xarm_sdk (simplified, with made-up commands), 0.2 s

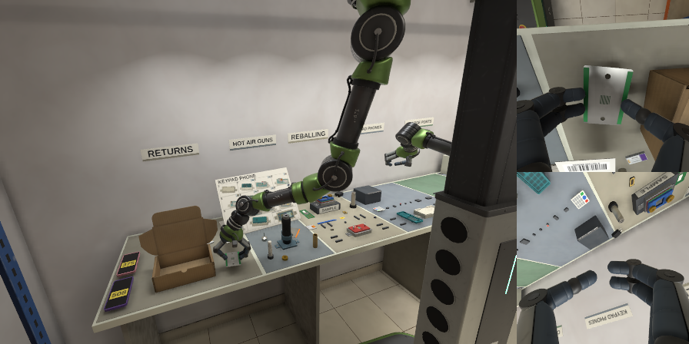R 455 -222 1074, 72 0 -70, 26 93 26, 14, tips 0 -16 130, 12 15 130, -12 15 130. L 314 631 821, 2 3 -100, 6 100 3, 45, tips 0 32 129, 12 -30 131, -12 -30 131. Base. Camera -504 688 1411, 94 -21 -28, -24 -97 -7
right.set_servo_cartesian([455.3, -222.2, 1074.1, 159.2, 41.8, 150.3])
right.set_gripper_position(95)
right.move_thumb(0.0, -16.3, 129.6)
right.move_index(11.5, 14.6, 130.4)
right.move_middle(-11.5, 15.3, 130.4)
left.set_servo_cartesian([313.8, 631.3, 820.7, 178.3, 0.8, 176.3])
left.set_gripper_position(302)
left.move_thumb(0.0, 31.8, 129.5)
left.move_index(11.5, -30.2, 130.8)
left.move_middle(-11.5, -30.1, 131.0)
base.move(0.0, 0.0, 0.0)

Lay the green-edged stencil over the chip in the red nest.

right.set_servo_cartesian([455.3, -222.5, 1073.9, 159.2, 41.8, 150.3])
right.move_thumb(0.0, -16.1, 129.4)
right.move_index(11.5, 14.7, 130.3)
right.move_middle(-11.5, 15.9, 130.8)
left.set_servo_cartesian([326.4, 618.1, 878.1, 171.0, 4.6, 175.0])
left.set_gripper_position(201)
left.move_thumb(0.0, 26.4, 127.9)
left.move_index(11.5, -27.2, 130.3)
left.move_middle(-11.5, -26.7, 130.2)
